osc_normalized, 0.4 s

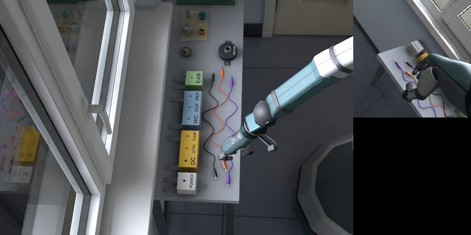R 511 228 52, -11 -4 -99, 91 41 -11, 17, tips 17 23 107, 17 67 108, 6 44 74. Camera 399 1032 1766, 17 -46 -87, -97 -22 -7

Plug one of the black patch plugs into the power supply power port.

[0.093, 0.057, 0.002, 0.041, -0.045, -0.036, 0.89, 0.000, 0.016, -0.010, 0.007, -0.044, -0.016, 0.000, 0.000, -0.009]
